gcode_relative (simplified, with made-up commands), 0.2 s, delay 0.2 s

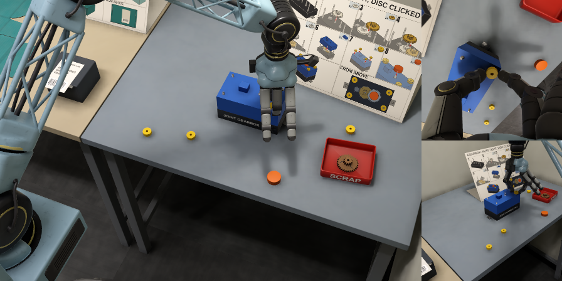R 681 -382 121, 0 0 -100, -91 -41 0, 22, tips 0 -23 176, 30 126 156, 0 22 179, -30 124 158. Base. Camera -259 -683 1291, 52 28 -80, 39 -92 -6

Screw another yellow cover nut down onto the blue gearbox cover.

G91 G1 X-10.9 Y20.7 Z19.9 A0.0 B-0.1 C19.0 S33.1
M100 (thumb) 0.0 -5.2 0.1
M100 (index) 0.0 -0.9 0.3
M100 (middle) 0.0 5.2 0.0
